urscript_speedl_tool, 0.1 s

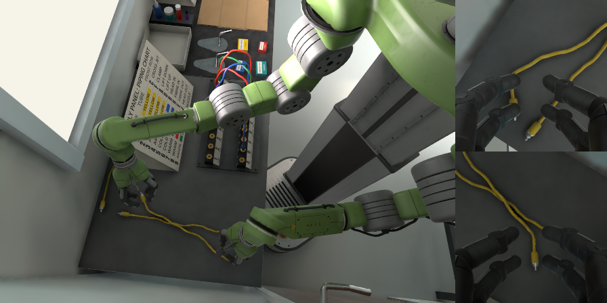R -241 847 201, 9 91 -40, -91 -9 -41, 23, tips 19 -19 147, 18 20 147, -18 20 147, -18 -19 147. L 37 893 56, -26 96 -13, -47 -1 88, 22, tips 19 19 147, 18 -19 147, -18 -19 147, -18 19 147. Base. Camera 1776, 3 92 39, 100 -3 0

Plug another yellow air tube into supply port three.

speedl(in_tool([-0.072, 0.020, 0.111, 0.22, -0.67, -0.02]), a=5) # right
rq_move(209) # right
set_thumb([0.000, 0.000, 0.000]) # right
set_index([0.000, 0.000, 0.000]) # right
set_middle([0.000, 0.000, 0.000]) # right
set_ring([0.000, 0.000, 0.000]) # right
speedl(in_tool([-0.033, -0.055, 0.020, 0.07, -0.48, -0.21]), a=5) # left
rq_move(211) # left
set_thumb([0.000, 0.000, 0.000]) # left
set_index([0.000, 0.000, 0.000]) # left
set_middle([0.000, 0.000, 0.000]) # left
set_ring([0.000, 0.000, 0.000]) # left
set_base([0.000, 0.000, 0.00])
